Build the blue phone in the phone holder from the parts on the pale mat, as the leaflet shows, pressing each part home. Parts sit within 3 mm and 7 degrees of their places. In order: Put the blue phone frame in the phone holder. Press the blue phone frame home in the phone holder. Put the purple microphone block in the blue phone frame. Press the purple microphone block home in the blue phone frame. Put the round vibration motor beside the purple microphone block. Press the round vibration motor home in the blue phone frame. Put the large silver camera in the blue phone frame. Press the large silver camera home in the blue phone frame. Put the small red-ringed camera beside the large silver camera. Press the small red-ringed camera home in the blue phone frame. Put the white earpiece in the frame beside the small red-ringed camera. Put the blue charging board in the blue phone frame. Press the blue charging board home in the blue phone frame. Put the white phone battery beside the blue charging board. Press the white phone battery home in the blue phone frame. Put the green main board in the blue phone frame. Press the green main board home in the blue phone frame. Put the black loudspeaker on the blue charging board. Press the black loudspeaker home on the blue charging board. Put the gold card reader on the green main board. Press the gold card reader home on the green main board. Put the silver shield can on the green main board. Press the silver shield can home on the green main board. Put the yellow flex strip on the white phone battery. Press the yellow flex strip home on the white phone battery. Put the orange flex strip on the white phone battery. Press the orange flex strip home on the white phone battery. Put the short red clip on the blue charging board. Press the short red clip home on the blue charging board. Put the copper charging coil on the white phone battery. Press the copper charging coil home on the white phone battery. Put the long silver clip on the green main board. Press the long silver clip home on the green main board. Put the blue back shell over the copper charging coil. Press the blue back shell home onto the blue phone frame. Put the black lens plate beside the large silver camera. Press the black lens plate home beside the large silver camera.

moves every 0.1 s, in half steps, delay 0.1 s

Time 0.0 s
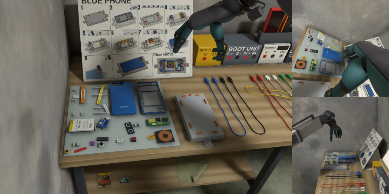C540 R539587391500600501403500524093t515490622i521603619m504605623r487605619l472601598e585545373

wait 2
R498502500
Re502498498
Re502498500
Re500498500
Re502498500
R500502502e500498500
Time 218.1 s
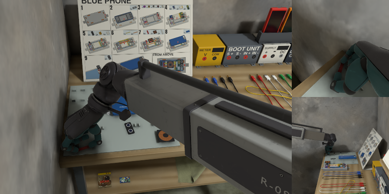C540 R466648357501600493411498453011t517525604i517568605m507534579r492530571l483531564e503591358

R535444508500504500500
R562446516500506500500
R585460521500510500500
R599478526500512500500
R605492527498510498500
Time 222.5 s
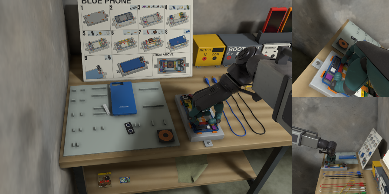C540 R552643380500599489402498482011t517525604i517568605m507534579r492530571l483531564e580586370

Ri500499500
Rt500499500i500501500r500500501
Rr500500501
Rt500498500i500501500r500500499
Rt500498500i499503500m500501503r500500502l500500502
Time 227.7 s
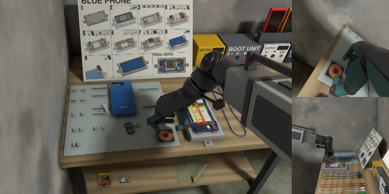C540 R525641371500600493401499487025t516518606i516579605m507537587r491531578l482532570e558585359

R498522502
R498522500
R498518500
R498514500
R500512500
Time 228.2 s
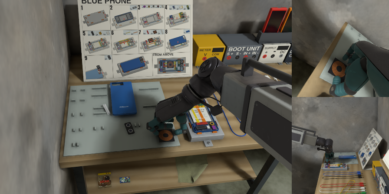C540 R525646371500600493401499487025t516518606i516579605m507537587r491531578l482532570e557589359

R500508500500502500500
R498504500
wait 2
Rt500502499i500498500
Rt501504498i501495500
Rt501504498
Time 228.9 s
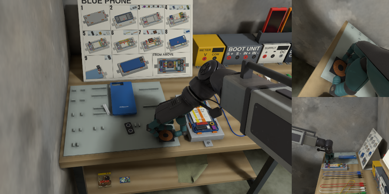C540 R525648371500600493401499488023t516519606i516578605m507537587r491531578l482532570e558590359

Rt501504498i501495500
Rt500499500i500495500
Rt500501500i500498499m500500499
Rt499504499i500496498m500498496r500499496l501499498
Rm500498496l502499496
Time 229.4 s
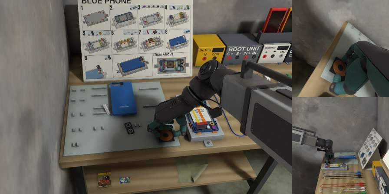C540 R525647371500600493401499488019t517521605i517574605m507536586r491531578l482532570e558590359

Rt500504499m500498496r500499496
Rm500498496r500499496l501499496
Rm500498496r500499496l501500497
Rm500499496r500499496l501500497
R498490500m500500497r500499496
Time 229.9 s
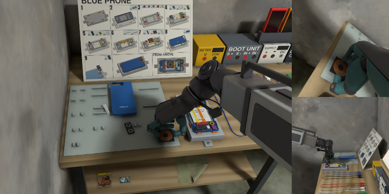C540 R525648371500600493401499488017t517522605i517575605m507533580r491530572l483531563e558590359

R500478502
R508460508m500500498r500500497
R521448517500498500500
R541456529
R554472541500498498500
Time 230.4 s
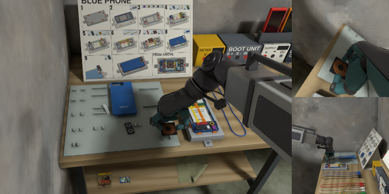C540 R528639373500600493401499487017t517522605i517575605m507533576r492529570l483531561e561582362

R563486549500498498500
R562496551500496500500
R562500551
R561500546
R549504538500498498500
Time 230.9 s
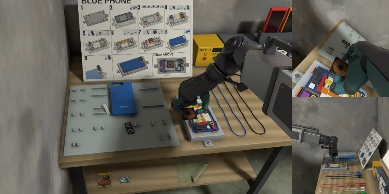C540 R545636386500600493401499485017t517522605i517574605m507533576r492529570l483531561e575581375

R533508526
R517510514
R505510505
R498506500
hold
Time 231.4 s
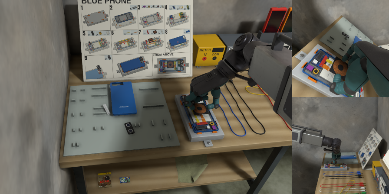C540 R551638391500600493401499484017t517522605i517574605m507533576r492529570l483531561e579583379

hold
hold
R496510501493500503500
R495518503489500506500
R497516503
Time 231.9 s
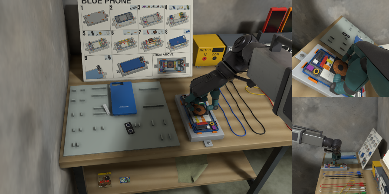C540 R551640391499599489401497484017t517522605i517574605m507533576r492529570l483531561e579585381

R498510502498502502500
hold
R498504500
hold
hold
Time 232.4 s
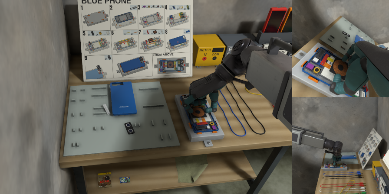C540 R551642392498599488401496485017t517522605i517574605m507533576r492529570l483531561e580587381

hold
R498500498
R498500498500498500500
hold
Rt500503499i501497500
Rt500501500i500499500r500500499l501500500
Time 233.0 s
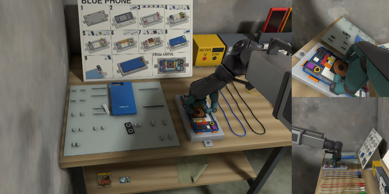C540 R551642391498599488401496484017t517522605i517574605m507533576r492529570l483531561e580587381

Rt500499500i500501500r500500501l501500500
Rr499500500l500500501
Rt500499501i500502500r500500499l500500501
Rt500497502i500503500m500501504r500501503l500500502
Rt500497501m500502507l500501506
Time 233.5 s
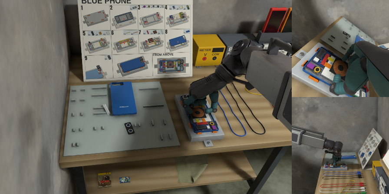C540 R551642391498599488401496484020t517520606i517577605m507533577r492529571l483531562e580587381

Rm500502508r500502506
Rm499502506r500501503l499501506
Rr500501503l500500504
Rm500501502l500501502
Rl500501502
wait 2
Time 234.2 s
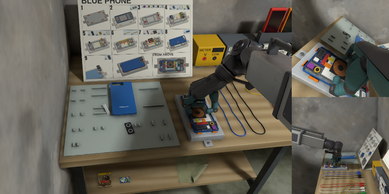C540 R551642391498599488401496485024t517518606i517578605m507536586r492531578l482532570e580587381

R498492500
R500484500500500498500
R508486502507500489500
R517492506513500480500
R523496507515498477500
R523500507513498476500
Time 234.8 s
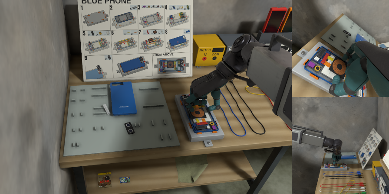C540 R554640392507600494401506485024t517518606i517578605m507536586r492531578l482532570e578582379

R514504503509500486500
R504508501
R498510500500500498500
R498512500
R498510500
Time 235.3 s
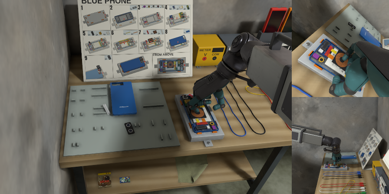C540 R557641393515599499402515485024t517518606i517577604m507536586r492531578l482532570e577582378

R500510500i499501501
R500510500i499501502
hold
hold
R500500500t499499500i499503503
R498490500i499504503
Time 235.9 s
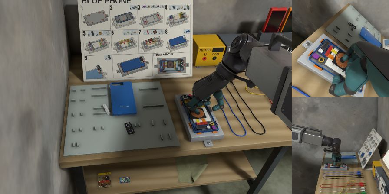C540 R557642393515599499402514484023t517518606i517576604m507536586r492531578l482532570e577582378

R487478501500506500500
R471470502500514502500
R450478503499522504500i500499499
R434490504499530506500
R425498504498534508500
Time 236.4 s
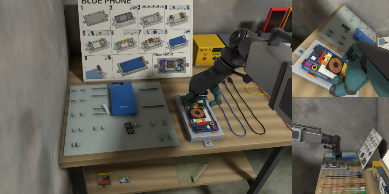C540 R549637394513599497401513496025t516518606i516579606m507536586r492531578l482532570e572578376

R421500505498536508500
R423500505498536508500
R421500505500536508500
R421498503502536509500
R421498503502536509500
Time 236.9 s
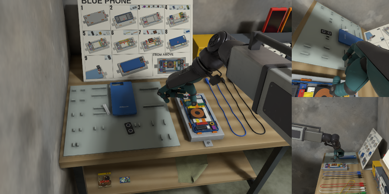C540 R529637395505600492404507528025t516518606i516579605m507536586r492531578l482532570e558579370

R423500503502536509500
R423500505502536509500
R421500503502536509500
R421500503503536507500
R421502503505536507500
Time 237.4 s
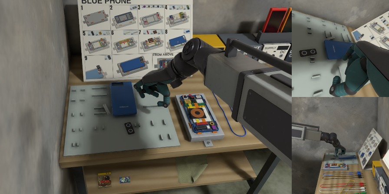C540 R509636396495600493418500557025t516518606i516579605m507536586r492531578l482532570e543581363

R421502503505536507500
R421500503505536507500
R421500503507536508500
R421500503507536506500
R426502502505534505500
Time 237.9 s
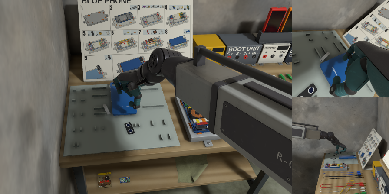C540 R489636397488599500441493580025t516518606i516579605m507536586r492531578l482532570e524583356

R440512503505526505500
R459524501505518503500
R479526502502510500500
R492522500
R498514500
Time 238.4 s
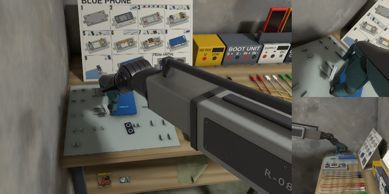C540 R477641398486599505457490589025t516518606i516579605m507536586r492531578l482532570e514588353

hold
hold
hold
R498508500
R498518500
R496522499
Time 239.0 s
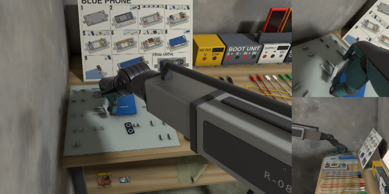C540 R477643398486599505456489589025t516518606i516579605m507536586r492531578l482532570e514590353

R496522499
R498520500
R498516500
R498512500
R498508500
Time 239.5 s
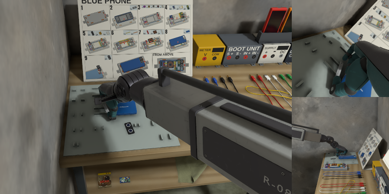C540 R477648398486599505456489589025t516518606i516579605m507536586r492531578l482532570e513594353

hold
Rt500501500i500499500
Rt501504498i501496500
hold
R500504502500500500500t501504499i501495500
Rt500504499i500495500
